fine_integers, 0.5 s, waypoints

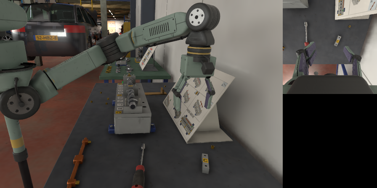R 774 -79 204, 0 0 -100, 100 0 0, 83. Base. Camera 572 -594 418, 8 94 -33, 100 -8 2
77379,-7868,20369,-22175,-22185,-1,8311,0,0,0

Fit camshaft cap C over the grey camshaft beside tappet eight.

77346,-7716,20424,-22185,-22203,14,8311,2222,-5480,-15
